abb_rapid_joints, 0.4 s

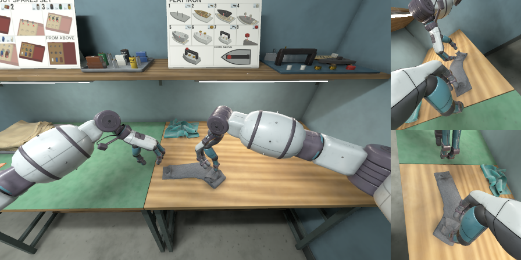R joints 96 37 -78 104 70 -82 19, 665 -71 860, -30 -30 -90, 64 64 -43, 40, tips 21 28 153, 30 89 154, 6 89 154. L joints 73 52 -46 102 93 -72 -46, 679 206 880, 1 -3 -100, -15 99 -3, 44, tips 21 -26 153, 30 -91 155, 6 -90 155. Torso joints 435. Base. Head 0 37. Camera 223 -1 1403, 80 0 -60, 0 -100 0
T_ROB_R: MoveAbsJ [96.5,37.4,-78.2,103.7,69.7,-81.6,19.2], vmax, fine, tool0;
T_ROB_R: g_MoveTo 40.5;
T_ROB_R: Set_thumb [21.2,28.0,153.0];
T_ROB_R: Set_index [29.9,88.9,154.3];
T_ROB_R: Set_middle [5.6,88.9,154.3];
T_ROB_L: MoveAbsJ [72.9,51.9,-46.4,102.0,92.7,-72.0,-45.7], vmax, fine, tool0;
T_ROB_L: g_MoveTo 44.4;
T_ROB_L: Set_thumb [21.4,-25.7,153.4];
T_ROB_L: Set_index [30.1,-90.5,154.7];
T_ROB_L: Set_middle [6.0,-90.4,154.7];
Set_torso [435.1];
Set_base [0.0,0.0,0.0];
Set_head [0.0,37.1];

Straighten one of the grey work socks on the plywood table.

T_ROB_R: MoveAbsJ [90.5,47.1,-74.4,114.3,62.2,-67.3,20.6], vmax, fine, tool0;
T_ROB_R: g_MoveTo 36.2;
T_ROB_R: Set_thumb [21.3,30.4,152.9];
T_ROB_R: Set_index [29.9,87.5,153.8];
T_ROB_R: Set_middle [5.6,86.5,154.2];
T_ROB_L: MoveAbsJ [73.0,51.9,-46.4,102.0,92.6,-72.1,-45.6], vmax, fine, tool0;
T_ROB_L: g_MoveTo 44.7;
T_ROB_L: Set_thumb [21.5,-25.4,153.4];
T_ROB_L: Set_index [30.1,-90.6,154.7];
Set_base [0.1,0.1,0.0];
